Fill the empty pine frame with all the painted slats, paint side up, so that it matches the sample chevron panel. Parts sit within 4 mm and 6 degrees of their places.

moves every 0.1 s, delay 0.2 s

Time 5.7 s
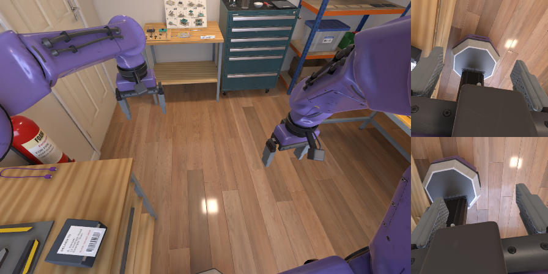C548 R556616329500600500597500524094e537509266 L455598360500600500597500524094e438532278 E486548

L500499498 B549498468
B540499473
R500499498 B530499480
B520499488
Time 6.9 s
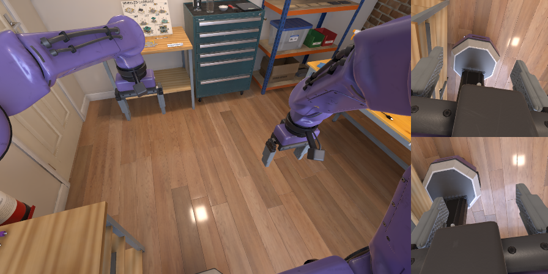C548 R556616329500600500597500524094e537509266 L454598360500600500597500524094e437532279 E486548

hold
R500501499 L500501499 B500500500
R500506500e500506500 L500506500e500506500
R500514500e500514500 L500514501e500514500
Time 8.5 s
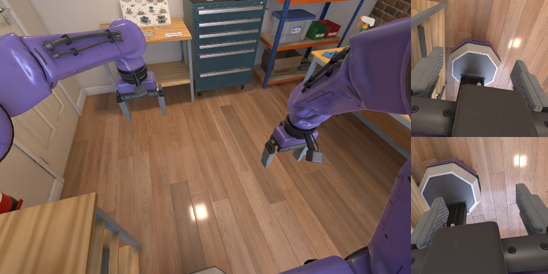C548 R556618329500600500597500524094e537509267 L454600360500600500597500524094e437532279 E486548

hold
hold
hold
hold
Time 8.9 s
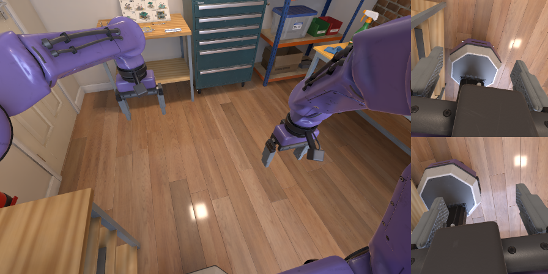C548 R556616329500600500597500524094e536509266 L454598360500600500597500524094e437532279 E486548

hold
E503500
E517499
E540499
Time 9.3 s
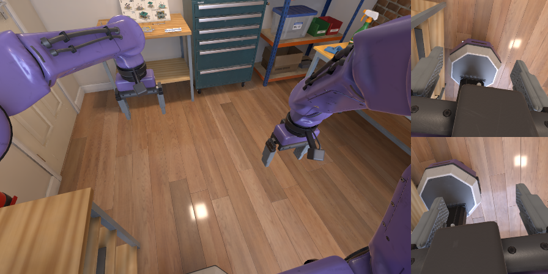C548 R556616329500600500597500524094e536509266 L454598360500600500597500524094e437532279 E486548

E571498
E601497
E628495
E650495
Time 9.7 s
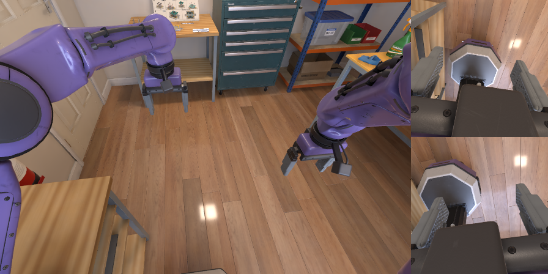C548 R572616317500600500600500506094e542509259 L478598366500600500600500506094e447532289 E496548

E664494
E671494
E670494
E661494
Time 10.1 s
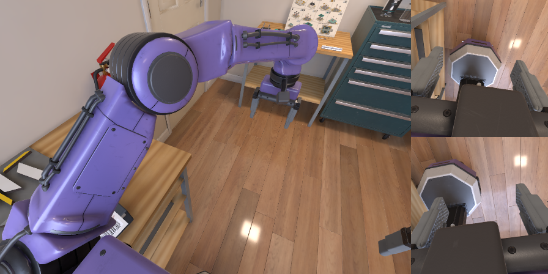C547 R609616259500600500585500447094e550509229 L560599353500600500585500447094e490532309 E532547

E645495
E622496
E594497
E561498
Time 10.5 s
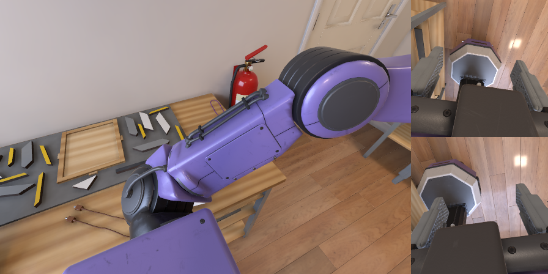C545 R602617185500600500533500406094e538510197 L623599289500600500533500406094e540533297 E570546

hold
hold
hold
hold
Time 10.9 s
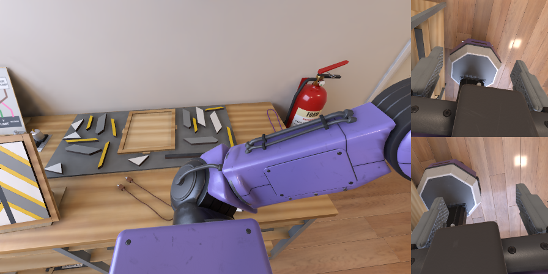C545 R586617159500600500507500400094e527510188 L634599254500600500507500400094e556533284 E585545

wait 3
L499500501
L499502506501500501500
L498506514503500502500
L496510524506501503500e499500500
L494514536509501504500e498498499
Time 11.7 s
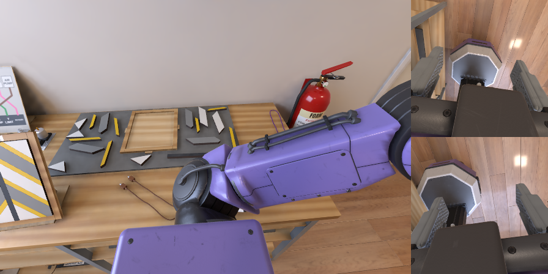C545 R586617158500600500507500400094e527510188 L634600254500600501507501400094e557533284 E586545

L491516548511501506500e498498499
L487516559512501508500e498497500
L482516570514501511500e498497500
L476515581515499513500e497497500
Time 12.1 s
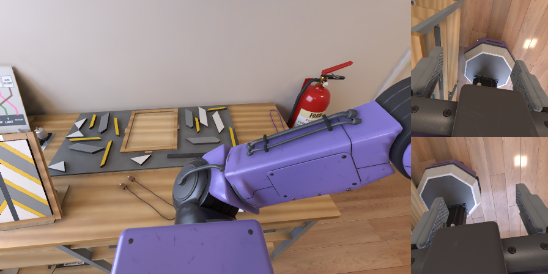C545 R586617158500600500507500400094e527510188 L632605267494599511505511401094e556532284 E586545

L468512590515498515500e497496501
L458508597515495517500e496496501
L446503601514493519500e496496500
L431499601513488522500e497497499
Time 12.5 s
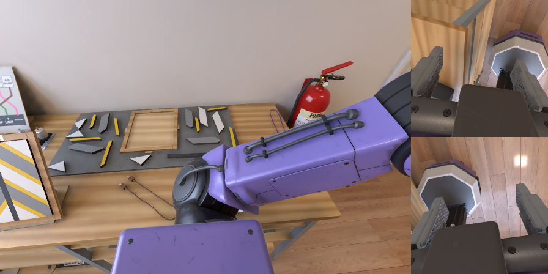C545 R586617158500600500507500400094e527510188 L623610295479594527503528404094e555531285 E586545

L414495597510483524500e497497498
L399492588507477524500e499499497
L388488575505472522500e499500497
L385483559502467518500e500501497
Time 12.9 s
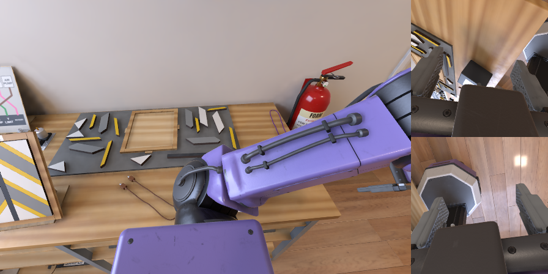C545 R586617158500600500507500400094e527510188 L598610330451581534508542410094e554530285 E586545

L388478543500465512500e501501499
L399475530499464505500e502501500
L412475521499465497500e501501502
L425475515500466491500e501501504
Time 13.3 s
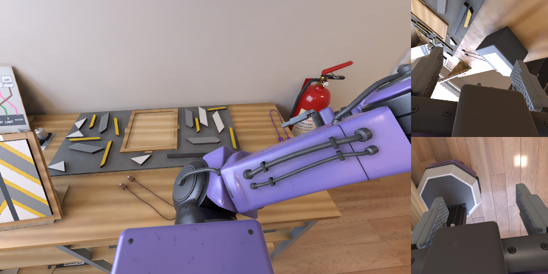C545 R586617158500600500507500400094e527510188 L560604350428569511532547418094e554529284 E586545

L436476511502469485500e500500504
L445476507504471482500e500500504
L452477505506474480500e500499503
L458478503508477480500e500500503
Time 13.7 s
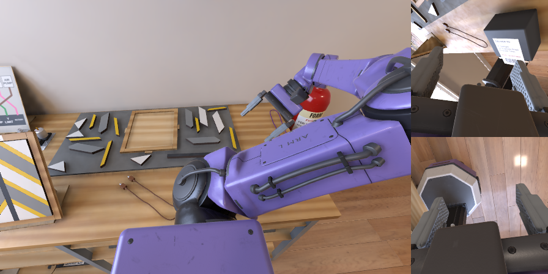C545 R586617158500600500507500400094e527510188 L534596356438577483567541438094e553529285 E586545

L464479502510480480500e500499502
L469480501512482480500e500500501
L473481500513485481500e500500500
L477482500513487483500e500500500
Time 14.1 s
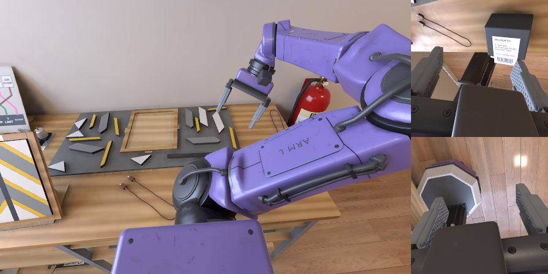C545 R586617158500600500507500400094e527510188 L520588357465591478590525463094e553528287 E586545

L480484500512489485500e500500500
L483486501512491487500e500500500
L486488501510493490500e500500500
L489489500509494492500e500500499
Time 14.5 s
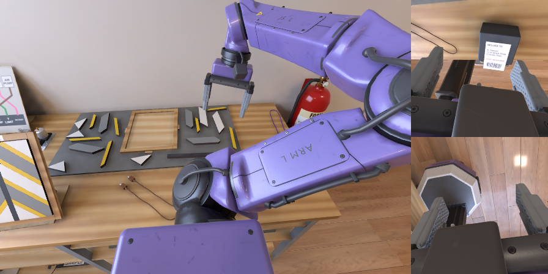C545 R586617158500600500507500400094e527510188 L512582357489599489598509481094e553528287 E586545

L492492500507496494500e500500499
L495495500505497496500e500500499
hold
L499499500
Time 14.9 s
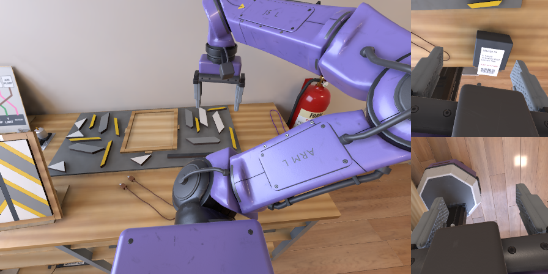C545 R586617158500600500507500400094e527510188 L508578357499600499599501488094e553528287 E586545

hold
hold
L496500501500496500500
L490500504499490500500
L478500509499480500500e498497523
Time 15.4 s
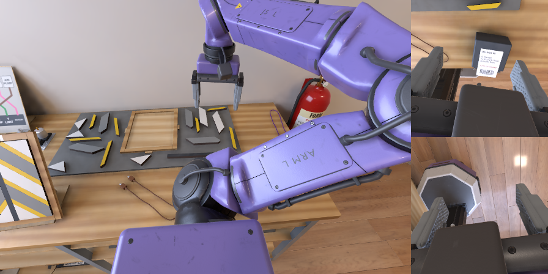C545 R586617158500600500507500400094e527510188 L507578357500600500599500489094e553528286 E586545

L468500513500471500500e496496534
L461501516500464500500e494496540
L458500517500462500500e490495543
L458501517500461501500e487496543
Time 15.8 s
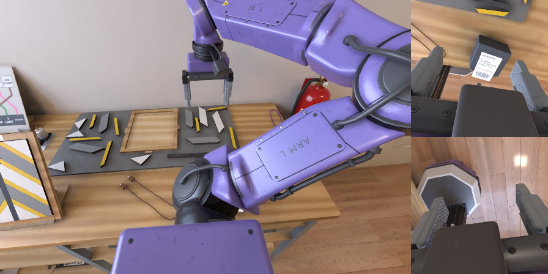C545 R586617158500600500507500400094e527510188 L499578360500600500599500515094e552527293 E586545

L457500517500461501500e484496543
L457501517500460501500e481497542
L457501517500460500500e478498540
L460501516500462500500e478499537
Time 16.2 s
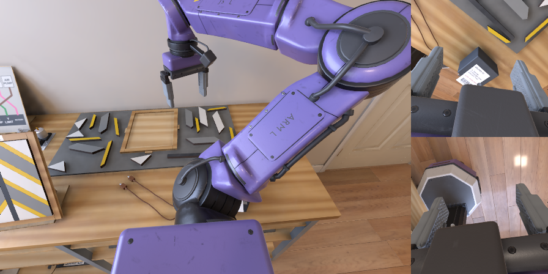C545 R586617158500600500507500400094e527510188 L485578366500600499581500558094e548525308 E586545

L463500515501466501500e478500532
L472500512501474501500e483500524
L481500508501482501500e488501516
L490500504
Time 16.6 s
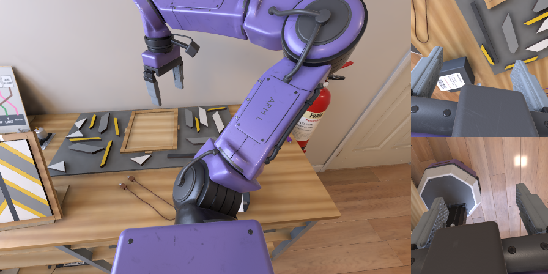C545 R586617158500600500507500400094e527510188 L471578372501600499548500587094e540524322 E586545

L496500501500496500500
hold
hold
hold
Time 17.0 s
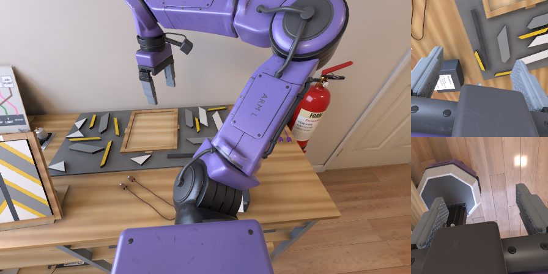C545 R586617158500600500507500400094e527510188 L467578373501600500538500593094e536524326 E586545

L498504499500505501478
L496509498500511501500
L491519497500522500500
L486527495500532500500e494502509
L483534494500539500500e492503512
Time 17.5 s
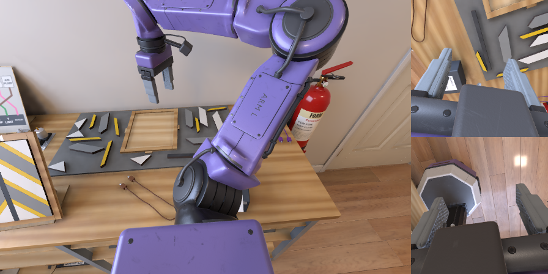C545 R586617158500600500507500400094e527510188 L467580373500600500542500591072e536524326 E586545

L481536493501543500500e491503513
L482537493500544500500
L482537493500544500500
L482537493500544501500e484501513
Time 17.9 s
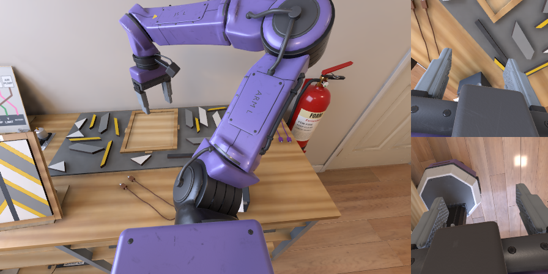C545 R586617158500600500507500400094e527510188 L462590371500600500576500565072e534525330 E586545

L481537493500544500500e482502514
L481537493500544501500e481502514
L481537493500544500500e478502514
L482537493501544500500e477502514
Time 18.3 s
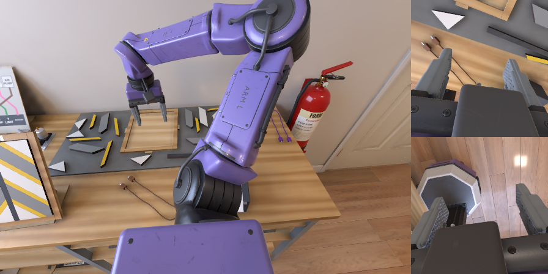C545 R586617158500600500507500400094e527510188 L455603369500600500598500517072e528525334 E586545

L482537493501545500500e476504515
L482537493501545501500e482513521
L481537494500544501500e488524528
L481537494500544501500e491533532
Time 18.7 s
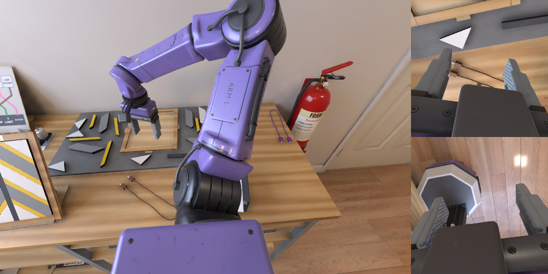C545 R586617158500600500507500400094e527510188 L449616367501600500594499465072e519526340 E586545

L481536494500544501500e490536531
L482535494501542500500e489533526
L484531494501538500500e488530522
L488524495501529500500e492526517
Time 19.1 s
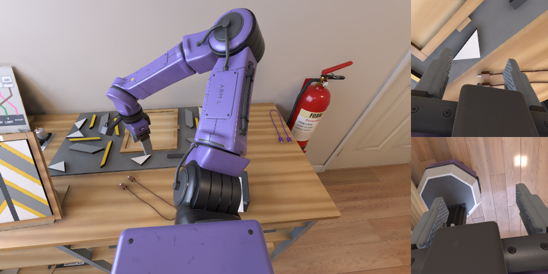C545 R586617158500600500507500400094e527510188 L442630364500600499562499422072e515535350 E586545

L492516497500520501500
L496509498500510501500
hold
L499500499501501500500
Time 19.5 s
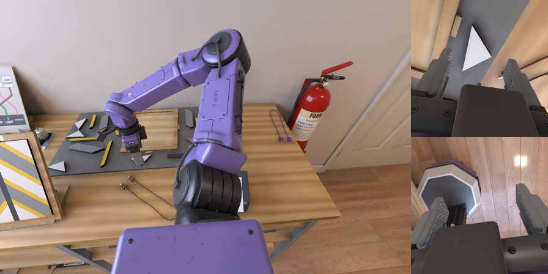C545 R586617158500600500507500400094e527510188 L438639363500600500529500404072e512545356 E586545

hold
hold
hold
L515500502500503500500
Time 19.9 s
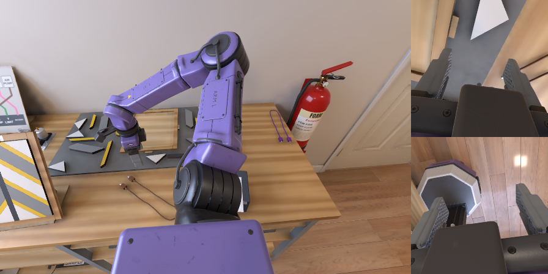C545 R586617158500600500507500400094e527510188 L437640363500600500525500403072e511546357 E586545

L529499504500505500500
L539499506500507500500
L538499505499507500500
L526500504
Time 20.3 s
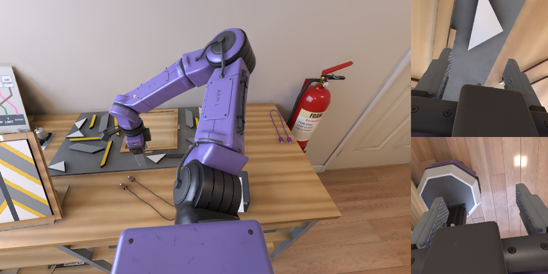C545 R586617158500600500507500400094e527510188 L443640363500600501521501402072e514544355 E586545

L513500502
hold
hold
hold
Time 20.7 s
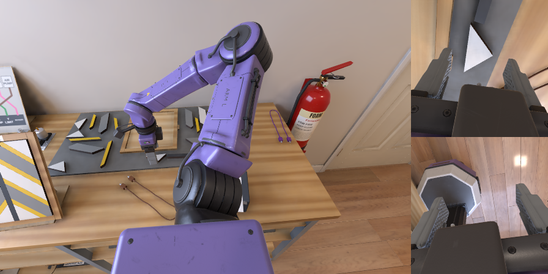C545 R586617158500600500507500400094e527510188 L451640365500600500516500401072e521540351 E586545

L500506500500500500480
L500511500
L500515500
L500514500
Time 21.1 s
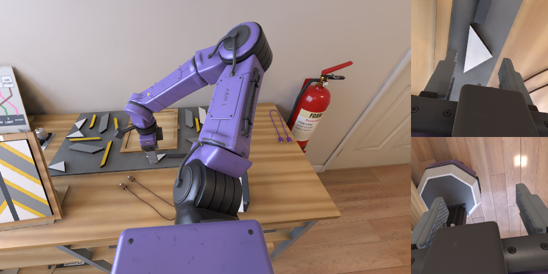C545 R586617158500600500507500400094e527510188 L451641365500600500516500401052e521540351 E586545

L500511500
L500508500
L500504500
hold
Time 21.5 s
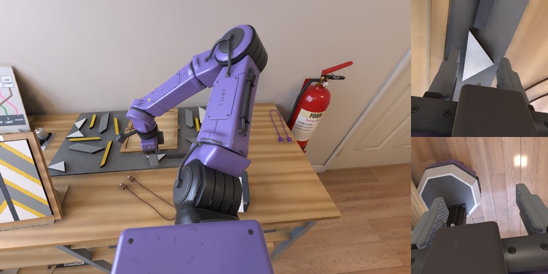C545 R586617158500600500507500400094e527510188 L452645365500600499516499401052e519541352 E586545

hold
L500500500501500500485
hold
hold
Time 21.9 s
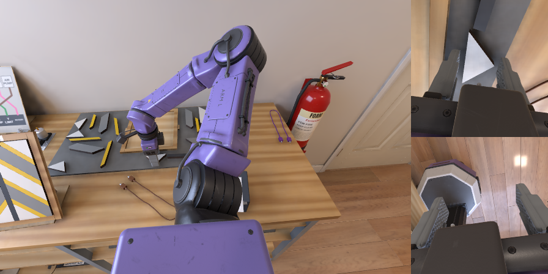C545 R586617158500600500507500400094e527510188 L452646365500600500516500401051e519542353 E586545

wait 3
L500497500
L500493500
L499487499e507499497
L500484500500499500500
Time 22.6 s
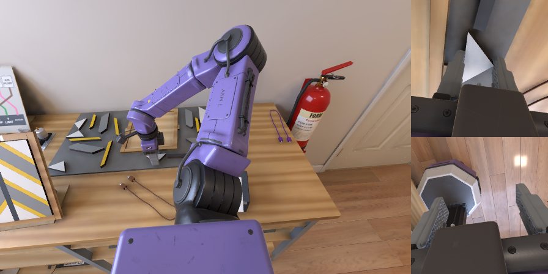C545 R586617158500600500507500400094e527510188 L452646365500600500516500401039e519542353 E586545

L500482505500495500500
L501484512500489500500
L501489525500478500500
L502495535499468500500
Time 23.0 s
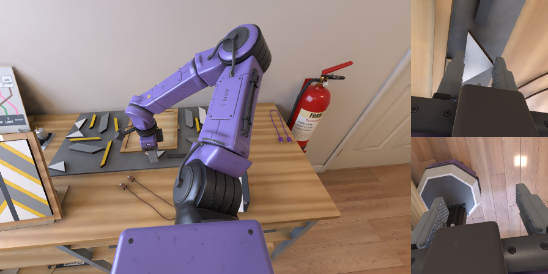C545 R586617158500600500507500400094e527510188 L452641365500600500518500402039e521541351 E586545

L503496545500460500500
L503495548500457500500
L504493550500455500500
L503494550500455500500e493513509
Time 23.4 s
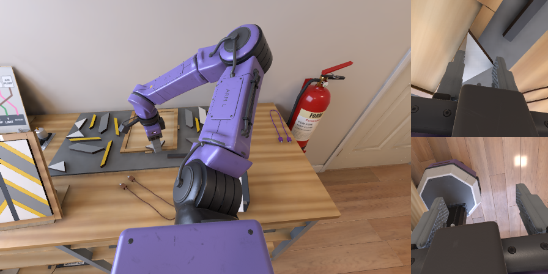C545 R586617158500600500507500400094e527510188 L452638376500600500549500413039e521541352 E586545

L503495551501455500500e492515510
L503496551501455500500e490516511
L504498551501455500500
L504499550500454500500
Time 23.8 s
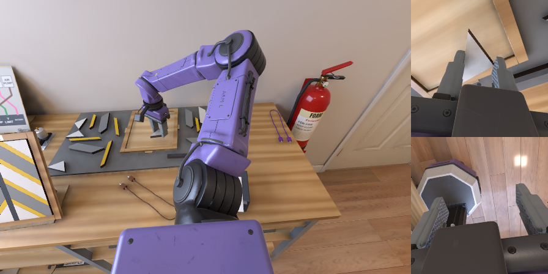C545 R586617158500600500507500400094e527510188 L453636393499600499587500450039e519545355 E586545

L504501550501454500500
L503502550501454500500
L503504551501455500500
L503505550501456500500
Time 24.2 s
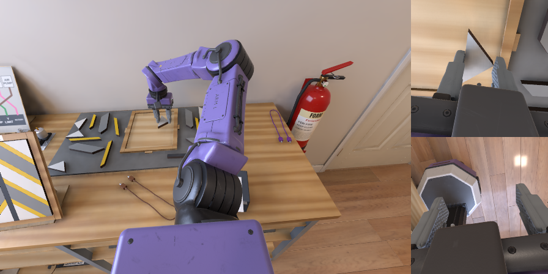C545 R586617158500600500507500400094e527510188 L455635411500600499600500503039e513551359 E586545

L503506548501457500500
L502506544502461500500
L502506533501470500500
L502505522501480499500
